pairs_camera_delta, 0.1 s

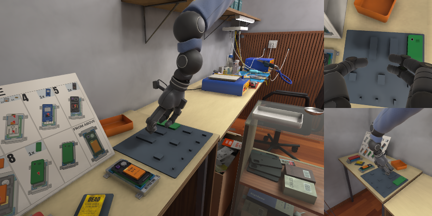R -13 71 664, -36 79 50, 56 -25 79, 48, tips 0 -36 158, 15 34 160, -15 34 160. Camera 1150, -2 -93 -37

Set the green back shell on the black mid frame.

position x=+15 y=-18 z=+49 rotation rx=+0.1 ry=+1.9 rz=-3.4 grip=-1 thumb thumb_x=+0 thumb_y=+0 thumb_z=+0 index index_x=+0 index_y=+0 index_z=+0 middle middle_x=+0 middle_y=+0 middle_z=+0
